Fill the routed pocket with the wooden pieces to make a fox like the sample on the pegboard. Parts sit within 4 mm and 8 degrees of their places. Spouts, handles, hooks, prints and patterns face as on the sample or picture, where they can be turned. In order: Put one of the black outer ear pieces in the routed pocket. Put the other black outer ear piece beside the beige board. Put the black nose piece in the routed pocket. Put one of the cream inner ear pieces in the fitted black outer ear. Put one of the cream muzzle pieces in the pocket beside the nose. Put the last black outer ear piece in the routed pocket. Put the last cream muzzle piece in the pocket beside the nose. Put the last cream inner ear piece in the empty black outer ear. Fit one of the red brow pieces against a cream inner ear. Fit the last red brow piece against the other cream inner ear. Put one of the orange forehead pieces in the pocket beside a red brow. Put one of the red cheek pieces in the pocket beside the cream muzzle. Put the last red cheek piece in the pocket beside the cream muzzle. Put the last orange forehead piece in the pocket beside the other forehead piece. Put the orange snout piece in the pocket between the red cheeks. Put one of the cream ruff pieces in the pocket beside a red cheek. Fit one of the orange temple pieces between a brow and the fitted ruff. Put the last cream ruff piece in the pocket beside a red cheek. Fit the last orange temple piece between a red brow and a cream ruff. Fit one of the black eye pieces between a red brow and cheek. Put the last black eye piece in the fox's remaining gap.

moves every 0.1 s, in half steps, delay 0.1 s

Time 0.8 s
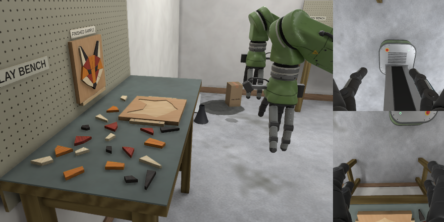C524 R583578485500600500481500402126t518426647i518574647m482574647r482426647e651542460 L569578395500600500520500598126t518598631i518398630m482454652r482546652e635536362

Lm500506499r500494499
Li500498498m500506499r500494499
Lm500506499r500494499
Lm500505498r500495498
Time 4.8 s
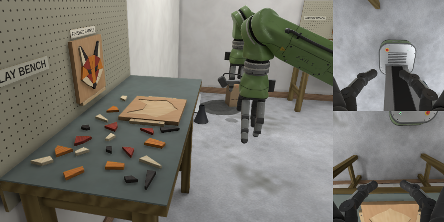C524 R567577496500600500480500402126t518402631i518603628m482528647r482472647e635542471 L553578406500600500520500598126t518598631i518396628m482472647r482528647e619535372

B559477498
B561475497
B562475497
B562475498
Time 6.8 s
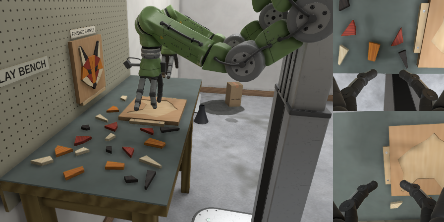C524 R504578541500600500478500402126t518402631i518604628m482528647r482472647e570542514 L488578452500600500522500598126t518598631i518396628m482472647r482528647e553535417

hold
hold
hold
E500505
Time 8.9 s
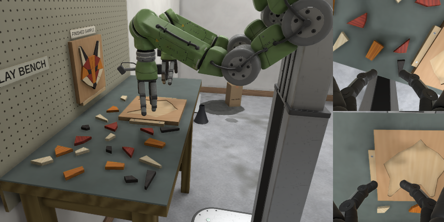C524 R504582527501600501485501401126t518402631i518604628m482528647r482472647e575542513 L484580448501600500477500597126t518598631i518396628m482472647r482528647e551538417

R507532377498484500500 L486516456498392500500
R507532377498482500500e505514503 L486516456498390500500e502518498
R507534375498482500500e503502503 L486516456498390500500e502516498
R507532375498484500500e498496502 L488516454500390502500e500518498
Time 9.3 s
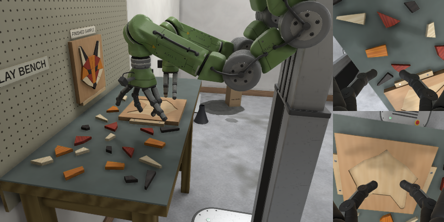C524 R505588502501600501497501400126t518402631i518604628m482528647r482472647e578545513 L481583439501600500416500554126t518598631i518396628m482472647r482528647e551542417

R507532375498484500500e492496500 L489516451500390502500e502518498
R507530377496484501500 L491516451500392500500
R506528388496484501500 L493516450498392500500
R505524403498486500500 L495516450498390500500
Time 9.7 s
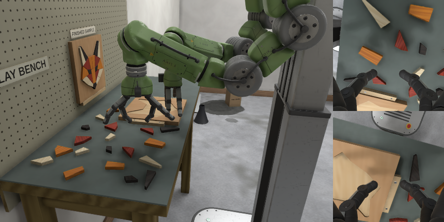C524 R507595477500600501508501400126t518402631i518604628m482528647r482472647e574544512 L478587429500600501402500479126t518598631i518396628m482472647r482528647e551545417

R505518429498490500500 L495516450500390500500e500514498
R504510452496494501500 L497516449500390500500
R501504477 L501516451500390498500
L501514451498390500500
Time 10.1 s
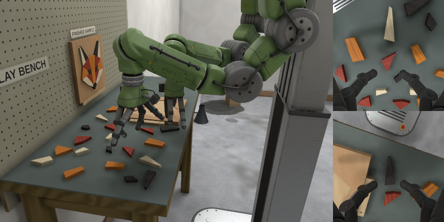C524 R507599463500600500515500401126t518402631i518604628m482528647r482472647e569547508 L477590418500600500446500416126t518598631i518396628m482472647r482528647e551549416

L503514450498392500500
L507516449500392500500
L513516450500390500500
L522516450500390500500
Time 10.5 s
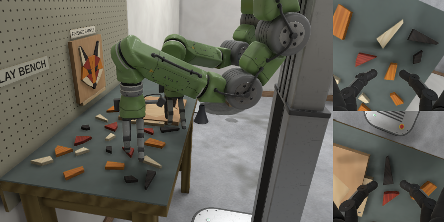C524 R507599463500600500515500401126t518402631i518604628m482528647r482472647e569547508 L478594408500600501520501402126t518598631i518396628m482472647r482528647e550554416

L533514454498390500500
L542514458500392500500
L542514466500402500500
L539512473500416498500e526506508
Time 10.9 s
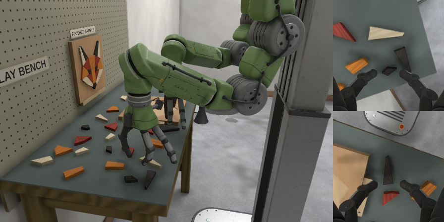C524 R507599463500600500515500401126t518402631i518604628m482528647r482472647e569547508 L484597398499600501583501444126t518598631i518396628m482472647r482528647e554559416

L529510481500438498500e520500508
L520506487500458500500
L511502493498478500500
hold
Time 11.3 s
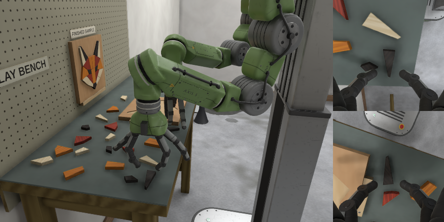C524 R507599463500600500515500401126t518402631i518604628m482528647r482472647e569547508 L489599395499600501598501482126t518598631i518396628m482472647r482528647e559560418

hold
L500500502
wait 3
L502498502
R502500502
L500498502
hold
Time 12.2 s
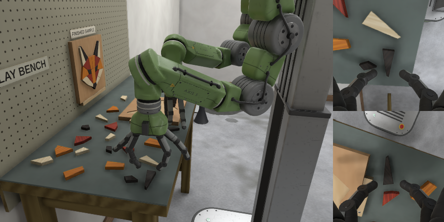C524 R507599463500600500515500401126t518402631i518604628m482528647r482472647e569547508 L489599395500600500599500483126t518598631i518396628m482472647r482528647e559560418

hold
hold
R500514502t500502502i500503497
R501528504502498500500
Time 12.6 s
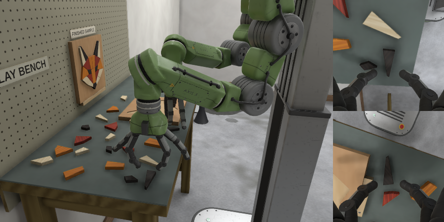C524 R507599463500600500515500401126t518402631i518604628m482528647r482472647e569547508 L489599395500600500599500483126t518598631i518396628m482472647r482528647e559560418

R501538504
R500536502i500501499
R502528502
R502516502
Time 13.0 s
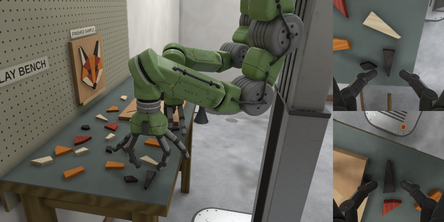C524 R507606464500600501516501401126t518403633i518606626m482528647r482472647e569549508 L489599395500600500599500483126t518598631i518396628m482472647r482528647e559560418

R502508502
hold
Rt500501501
Rt500504503
Rt500506505m500494500r500506500
Rt500506505m500496501r500504501
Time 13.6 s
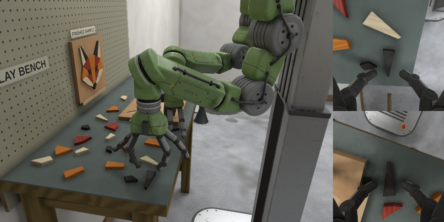C524 R507608464500600501516501401126t518404634i518606626m482528647r482472647e569550508 L489599395500600500599500483126t518598631i518396628m482472647r482528647e559560418

Rt500506505m500496501r500504501
R502500500498500500500t500502502m500495500r500505500
Rt500498499m500494500r500506500
Rt500492494m500494500r500506500
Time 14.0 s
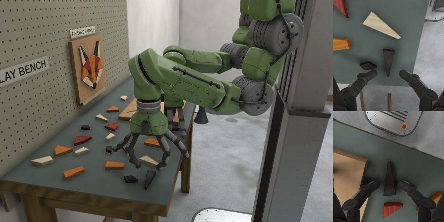C524 R507608464500600501515501401126t518406636i518606626m482523648r482477648e569550508 L489599395500600500599500483126t518598631i518396628m482472647r482528647e559560418

Rt500489490m500494499r500506499
Rm500494499r500506499
Rm500495499r500505499
Rt500501500m500495499r500505499
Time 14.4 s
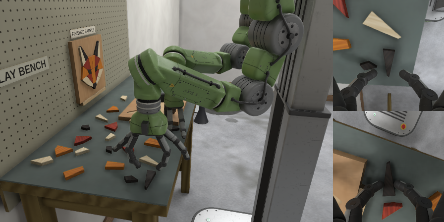C524 R507608464500600500516500401126t518395627i518606626m482517647r482483647e569550508 L489599395500600500599500483126t518598631i518396628m482472647r482528647e559560418

Rt500502502m500493499r500507499
Rt500503503m500493498r500507498
Rt500503503m500492498r500508498
Rt500501501m500493498r500507498
R502488500
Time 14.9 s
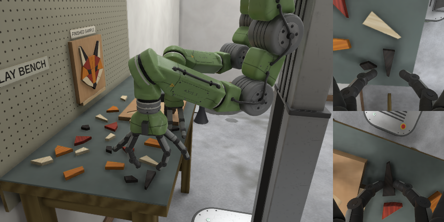C524 R507608464500600500515500401126t518397629i518606626m482515648r482485648e569550508 L489599395500600500599500483126t518598631i518396628m482472647r482528647e559560418

R500476502t500500501
R497462507500494500500
R492454520500482500500t500499500
R478456548500454500500t500498498
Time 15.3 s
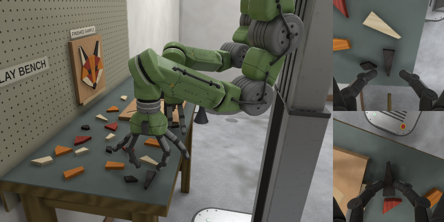C524 R506604464500600500517500401126t518398629i518606626m482515648r482485648e569549508 L489599395500600500599500483126t518598631i518396628m482472647r482528647e559560418

R462464578500426500500
R451476601502406500500
R445486613502396500500
R443494613502392502500
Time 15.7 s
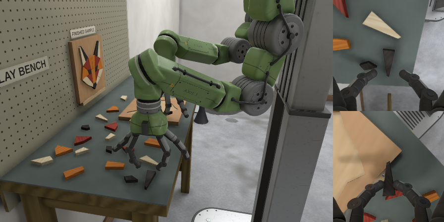C524 R499596478500600500559500419126t518396628i518606626m482515648r482485648e569544510 L489599395500600500599500483126t518598631i518396628m482472647r482528647e559560418

R445498611500394502500
R446500608502396502500e469474507
R448502606502398502500e461472511 Le502498500
R446502606502398502500
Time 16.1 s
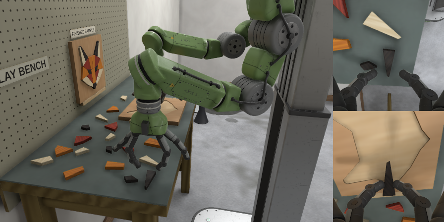C524 R488595500500600499598499481126t518396627i518606626m482515648r482485648e564539511 L489599395500600500599500483126t518598631i518396628m482472647r482528647e559559418

R448504606502400502500
R452504597502408502500
R459504583500420502500
R469504562500440502500
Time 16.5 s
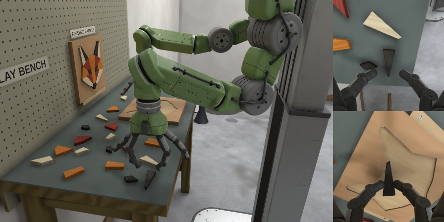C524 R477596521501600500588500548126t518396627i518606626m482515648r482485648e554534515 L489599395500600500599500483126t518598631i518396628m482472647r482528647e559559418

R481502541502460502500
R492500520502480502500
hold
hold
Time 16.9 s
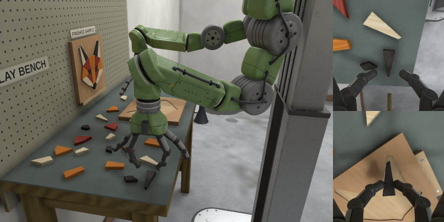C524 R472597531500600500568500573126t518396627i518606626m482515648r482485648e548532517 L489599395500600500599500483126t518598631i518396628m482472647r482528647e559559418

R500498500500500502500
hold
R502502500 Lt500497503i500498498
R504510499
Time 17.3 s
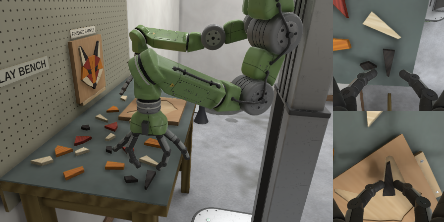C524 R472597531500600500568500574126t518396627i518606626m482515648r482485648e548532517 L489599395500600500599500483126t518598631i518396628m482472647r482528647e559559418

R503518497
R503522497498500498500 Li500498498
R502520500 L502502502t500499501i500498498
R502518502 L503514503i500498498
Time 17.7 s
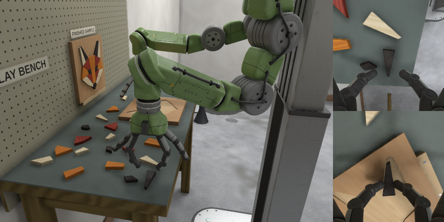C524 R472600531500600500568500574126t518396627i518606626m482515648r482485648e548534517 L489599395500600500599500483126t518595634i518395627m482472647r482528647e559559418

R502514500 L503528505500502500500
R500508500 L503536503
R498504500 L502536502t500501500
R498500500 L502526502
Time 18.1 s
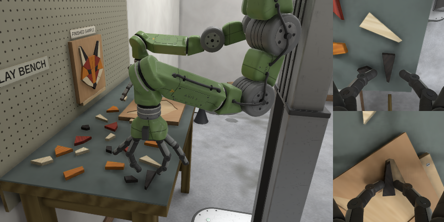C524 R472603531500600499568500574126t518396627i518606626m482515648r482485648e548535518 L489604395500600500598500482126t518595635i518394626m482472647r482528647e560561418

R498498500 L502516502t500501499
L502506500t500503498
hold
Lt500502499
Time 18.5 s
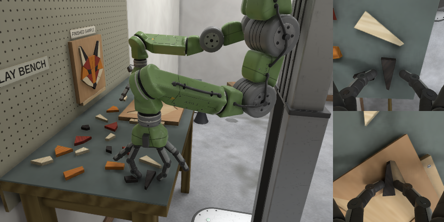C524 R471604531500600499568500574126t518396627i518606626m482515648r482485648e547535518 L490608396500600500598500482126t518596634i518394625m482472647r482528647e561561419

Lt500502498
Rm500503499r500497499 Lt500503498
hold
hold
Rm500504500r500496500 Lt500503497
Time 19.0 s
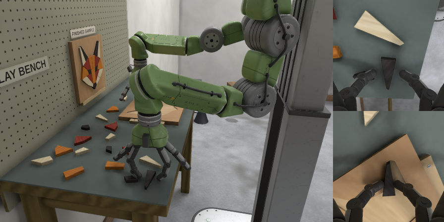C524 R472604531500600499568500574126t518396627i518606626m482517647r482483647e547535518 L490608396500600500598500482126t518601630i518394625m482472647r482528647e561561419

Rm500504500r500496500
Rm500504500r500496500 Lt500502498
Rm500504500r500496500
Rm500504500r500496500 Lt500499501
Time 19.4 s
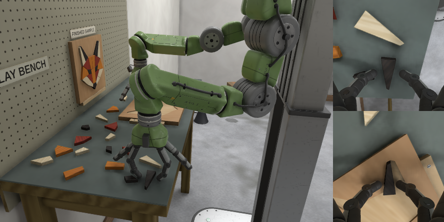C524 R472604531500600499568500574126t518396627i518606626m482521647r482479647e547535518 L490608396500600500598500482126t518604628i518394625m482472647r482528647e561561419

Rm500504500r500496500
Rt500501501
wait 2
Lm500503501r500497501
hold
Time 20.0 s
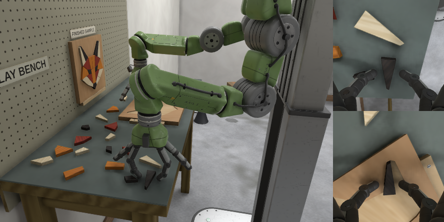C524 R472604531500600499568500574126t518396628i518606626m482526647r482474647e547535518 L490608396500600500598500482126t518603629i518394625m482472647r482528647e561561419

Lm500503501r500497501
Lm500504500r500496500
Lm500505500r500495500
Lm500505500r500495500
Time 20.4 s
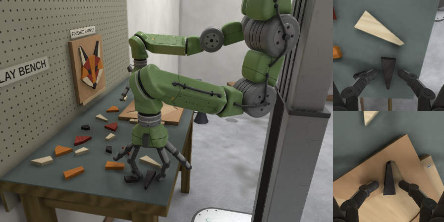C524 R472604531500600499568500574126t518397628i518606626m482526647r482474647e547535518 L490608396500600500598500482126t518603629i518394625m482475648r482525648e561561419

Lm500505500r500495500
Lm500505499r500495499
Lt500501499m500505499r500495499
Lm500505499r500495499
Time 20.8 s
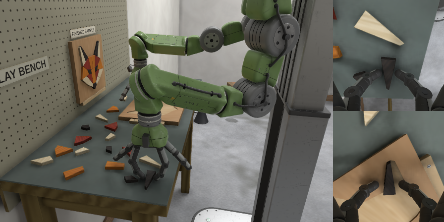C524 R472604531500600499568500574126t518397628i518606626m482526647r482474647e547535518 L490608396500600500598500482126t518603629i518394625m482481648r482519648e561561419

Lm500504499r500496499
Lm500504500r500496500
R502498500 Lm500505499r500495499
R502492500 L502488500
R502484500 L502476502m500506498r500494498
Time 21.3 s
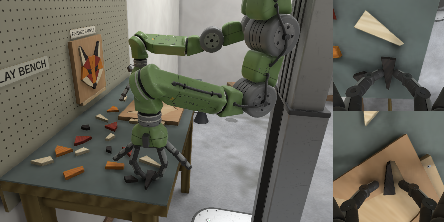C524 R472604531500600499568500573126t518397628i518606626m482526647r482474647e547535518 L490608396500600500598500482126t518604628i518394625m482485647r482516648e561561419

R503472505500508500500 L502462508500502500500m500507498r500493498
R505468515500522500500 L499454523502506500500
R509468533500552500500 L491456561500518500500
R515474550500578500500 L484466604500530500500
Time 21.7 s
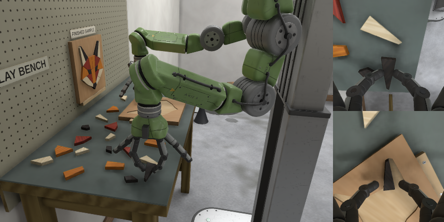C524 R472599532500600499573500569126t518397628i518606626m482526647r482474647e547533518 L489601397500600500598500480126t518604628i518394625m482485647r482515647e561560418

R518482564500598500500 L482476637500540500500
R520490569502608500500 L481486652502542500500
R520496569502612498500 L481492654502542500500
R519496567500610498500e499504521 L480496650502542500500
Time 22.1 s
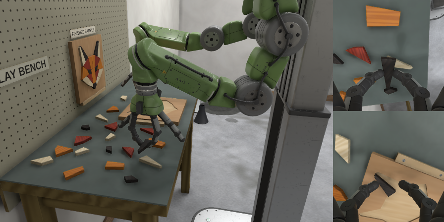C524 R475595544500600500599500511126t518397628i518606626m482526647r482474647e549535521 L486596423500600499590500457126t518604628i518394625m482485647r482515648e558559416

R519498567500608500500e497504521 L480498646502542500500
R519498565502608500500 L481498644504542501500
R519498565502608500500 L481500644504542501500
R519498565500608500500 L481500644502540500500
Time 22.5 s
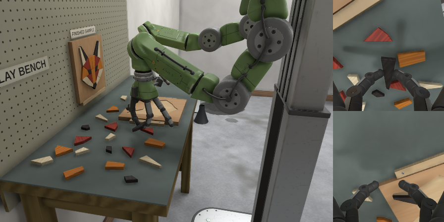C524 R479595558500600500578500438126t518397628i518606626m482526647r482474647e548536525 L481596453500600499574499432126t518604628i518394625m482485647r482515648e546559420

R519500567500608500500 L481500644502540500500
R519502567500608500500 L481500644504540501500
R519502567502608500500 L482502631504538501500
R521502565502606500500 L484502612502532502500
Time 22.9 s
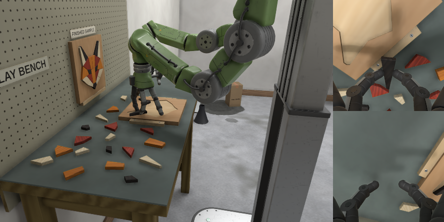C524 R482595572499600499513499401126t518397628i518606626m482526647r482474647e547538531 L477596482500600499552499414126t518604628i518394625m482485648r482515648e533557434

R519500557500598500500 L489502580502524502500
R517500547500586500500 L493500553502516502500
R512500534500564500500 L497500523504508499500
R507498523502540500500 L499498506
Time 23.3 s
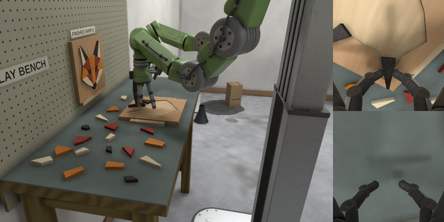C524 R486596585500600499446499416126t518397628i518606626m482526647r482474647e546540536 L475597501500600499535499406126t518604628i518394625m482487647r482513647e526553446

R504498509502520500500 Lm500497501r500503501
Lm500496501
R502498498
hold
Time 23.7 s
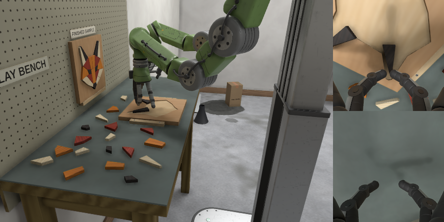C524 R486596588500600500431500428126t518397628i518606626m482526647r482474647e545540538 L475597502500600500534500406126t518604628i518394625m482489646r482511646e526552446

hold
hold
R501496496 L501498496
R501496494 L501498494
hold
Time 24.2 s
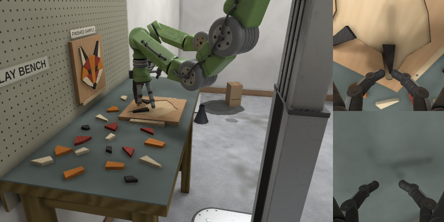C524 R486596588500600500431500428126t518397628i518606626m482526647r482474647e545540538 L475597502500600501534500406126t518604628i518394625m482487647r482513647e526552446

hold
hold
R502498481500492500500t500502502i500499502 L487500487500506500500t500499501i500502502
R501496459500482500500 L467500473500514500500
